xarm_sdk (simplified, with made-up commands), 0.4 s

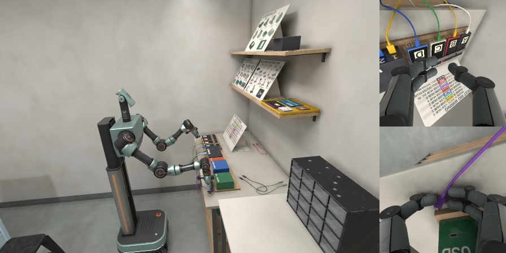R 649 -290 820, 12 -2 -99, 20 98 0, 16, tips 0 -17 128, 12 16 130, -12 14 130. L 624 334 1015, 40 57 -72, -10 80 59, 18, tips 0 18 145, 12 -17 146, -12 -17 147. Base. Camera 510 -1491 1800, 2 94 -35, 100 -5 -8
right.set_servo_cartesian([649.0, -290.2, 820.1, 179.9, 7.0, 168.2])
right.set_gripper_position(105)
right.move_thumb(0.0, -17.5, 128.2)
right.move_index(11.5, 16.1, 129.7)
right.move_middle(-11.5, 14.2, 129.6)
left.set_servo_cartesian([624.4, 333.7, 1015.0, 140.7, 22.4, 170.0])
left.set_gripper_position(122)
left.move_thumb(0.0, 18.0, 145.3)
left.move_index(11.5, -17.2, 146.4)
left.move_middle(-11.5, -17.1, 146.7)
base.move(0.0, 0.0, 0.0)

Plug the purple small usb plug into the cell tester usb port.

right.set_servo_cartesian([648.2, -292.6, 818.9, 179.9, 7.1, 168.2])
right.set_gripper_position(69)
right.move_thumb(0.0, -14.7, 128.5)
right.move_index(11.5, 13.1, 129.4)
right.move_middle(-11.5, 11.5, 129.7)
left.set_servo_cartesian([624.4, 333.4, 1015.1, 140.7, 22.4, 170.0])
left.move_thumb(0.0, 18.3, 145.3)
left.move_index(11.5, -18.1, 146.8)
left.move_middle(-11.5, -17.3, 146.6)
base.move(0.1, 0.0, 0.0)
